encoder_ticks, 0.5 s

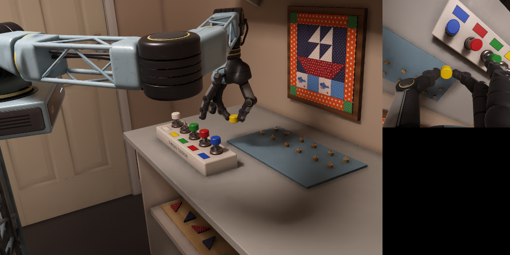R joints 44 92 92 110 -92 93 -70, 679 83 134, 1 0 -100, -71 70 -1, 24, tips 0 -25 175, 30 96 176, 0 23 178, -30 95 176. Torso joints 568. Base. Camera 351 -1066 541, 15 93 -35, 98 -19 -8
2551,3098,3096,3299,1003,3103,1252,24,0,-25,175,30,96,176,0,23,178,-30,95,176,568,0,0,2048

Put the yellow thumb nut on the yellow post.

2511,3085,3098,3371,1025,3104,754,10,0,-16,173,30,94,176,0,9,173,-30,94,176,557,0,0,2048
